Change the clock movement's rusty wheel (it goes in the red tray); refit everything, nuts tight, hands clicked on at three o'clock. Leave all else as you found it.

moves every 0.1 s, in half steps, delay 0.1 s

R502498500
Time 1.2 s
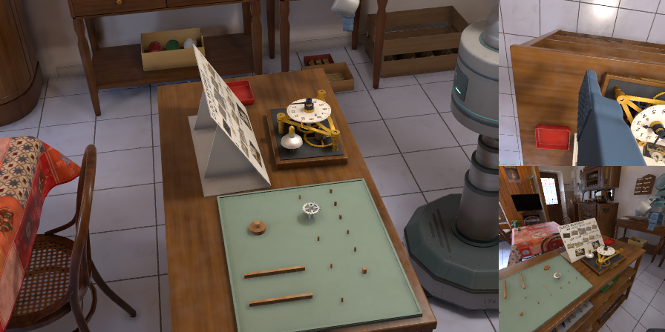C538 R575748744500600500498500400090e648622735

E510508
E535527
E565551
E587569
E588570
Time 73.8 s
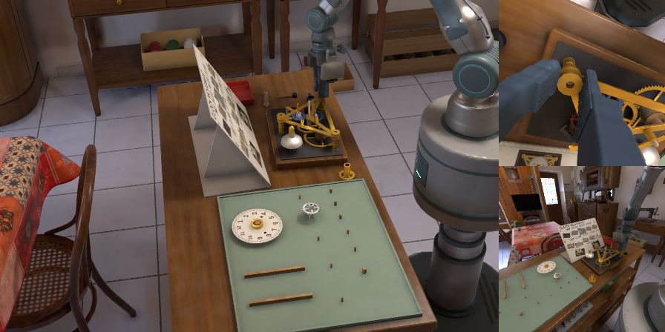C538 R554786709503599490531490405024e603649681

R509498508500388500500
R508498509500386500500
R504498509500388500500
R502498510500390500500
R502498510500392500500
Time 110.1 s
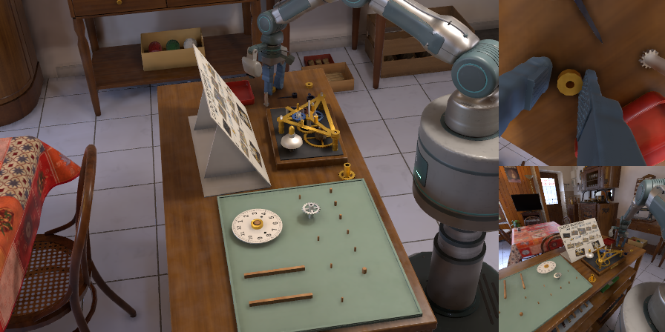C538 R511808752493599493431490429031e579694707

R500478494
R497458494
R499432496
R503416494500502500500
R517408480500510500500
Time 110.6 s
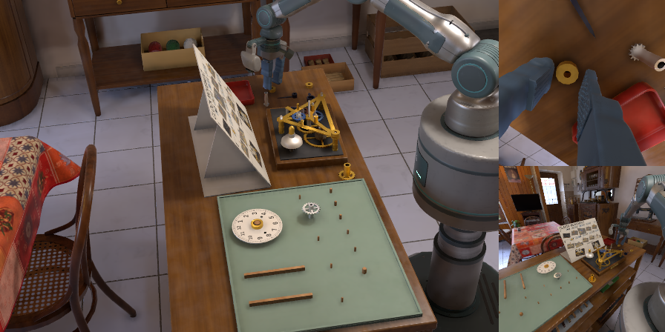C538 R510798752493599493430490429031e582686704

R533414462500520500500
R554436441500532500500
R566462425500542500500
R572476419498548499500
R572478418498548499500
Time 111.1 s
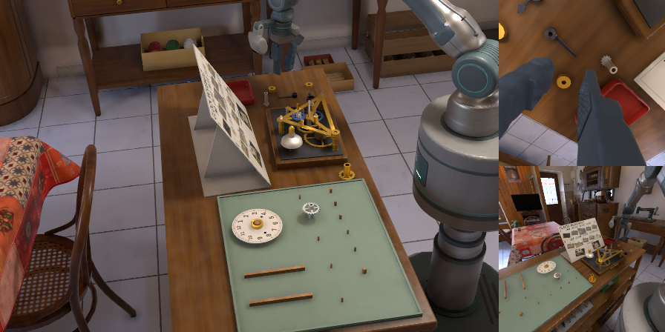C538 R522782738490599495414489450031e593662693

R570480417498548499500
R568480413500548500500
R563480410501548498500
R556480408498550498500
R550480403498550498500
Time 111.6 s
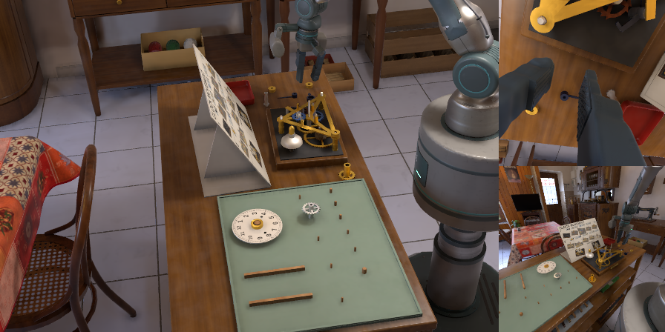C538 R540778716489599500401489493031e606646677

R544480401500548500500
R539478399500548500500
R532478396498550498500
R525480395498550499500
R522482395499548498500
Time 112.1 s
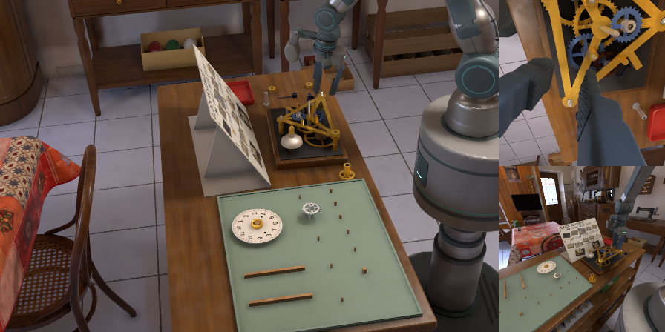C538 R550773689490599504408489538031e616637661

R521480393500548500500
R518482395498546501500
R517488405497542500500
R513498422499536498500
R508516453499522499500
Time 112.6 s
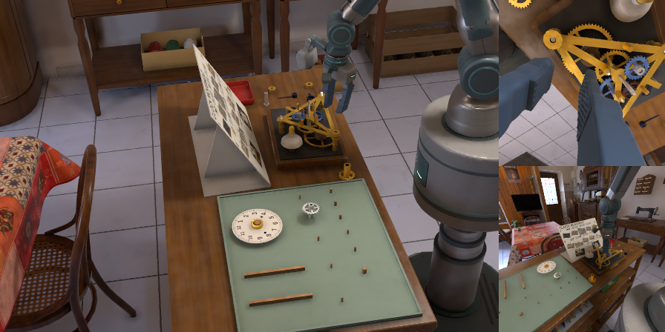C538 R555769665492599508428489569031e622634651

R503530481
R501522498
R502506501
hold
hold
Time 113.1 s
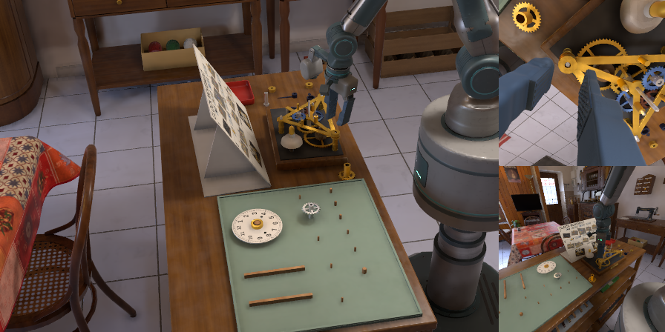C538 R555774659494599508435490576031e619635650

hold
hold
R502500501
hold
R502500501
hold
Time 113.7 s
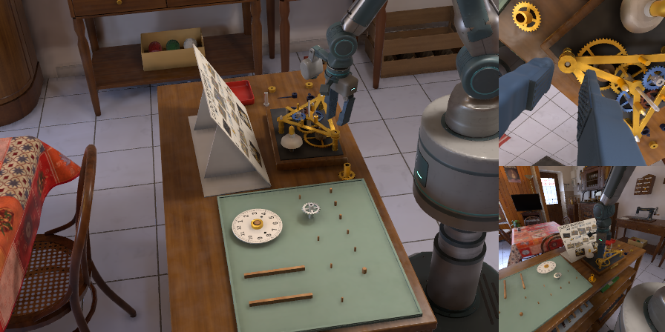C538 R555774659494599508435490576031e618635650

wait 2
R503514500
R500530500
R500544500
R500548500
R503542500
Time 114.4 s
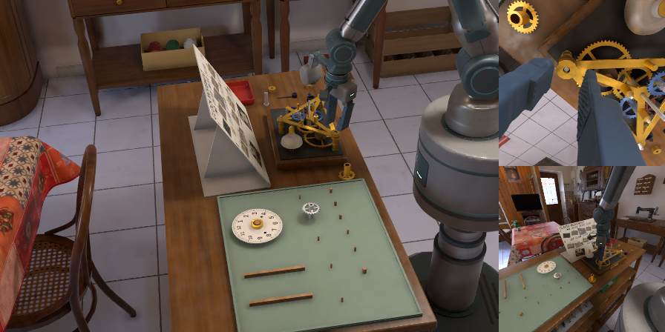C538 R555781659494599508435490576031e610638650

R504530498
R505516497
R507504495
hold
hold
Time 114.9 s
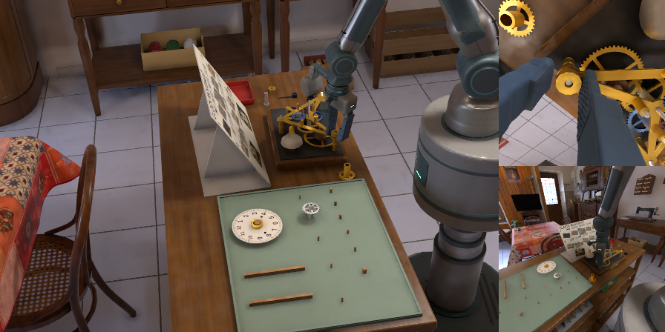C538 R556787659494599508435490576031e607640650

hold
R501498498500500500469
hold
hold
hold
hold
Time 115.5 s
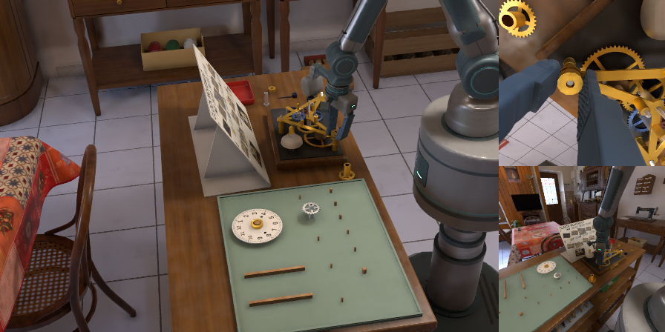C538 R556787659493599508436490576024e607640650

hold
R501498496500470500500
R499498492500438500500
R499498490500416500500
R500498487498404501500
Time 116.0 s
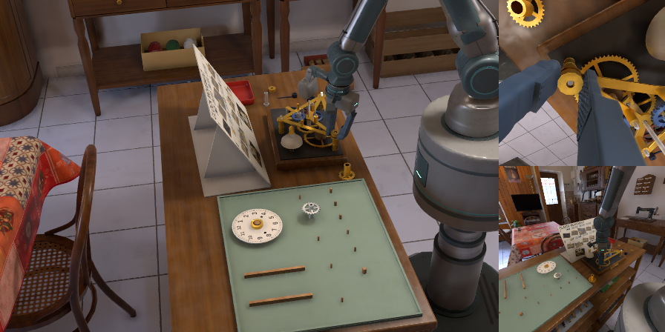C538 R555787658491599506417489554024e607640650

R502498487498398501500
R505498488500398500500
R507498489500396500500
R509498489500394500500
R511498490500392500500
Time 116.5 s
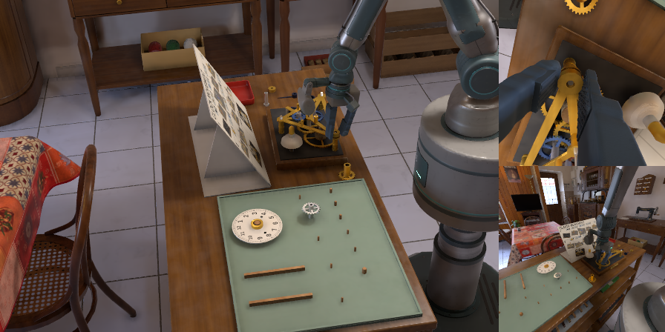C538 R555787655490599496411489456024e607640652

R513498491500390500500
R515498494500388500500
R514498495499388498500
R515498498499388498500
R515498501500388500500
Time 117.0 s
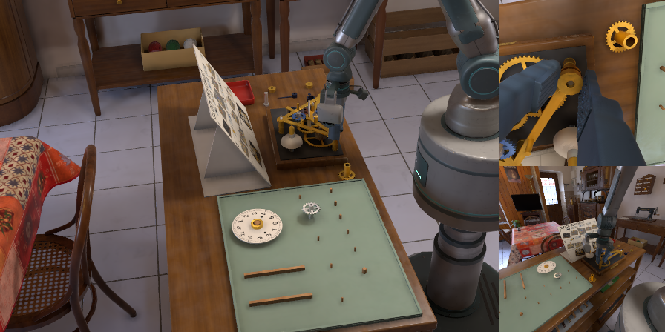C538 R557787653498599490480490403024e606641653

R515498505500388500500
R514498505500386500500
R512498508500386500500
R510498510500388500500
R508498512500388500500
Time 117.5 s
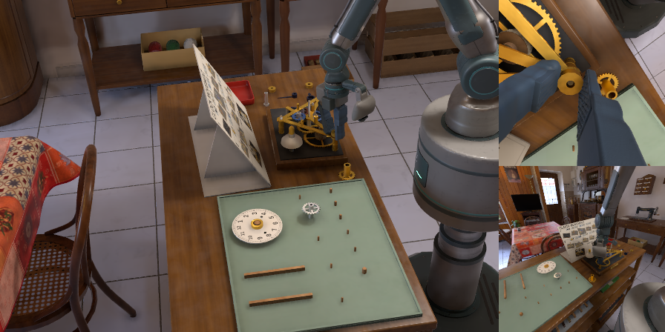C538 R560787654507599493574490433024e605642653

R505498514500388500500
R504498514502388499500
R501498512502388500500
R498498512500388500500
R496498511500390500500
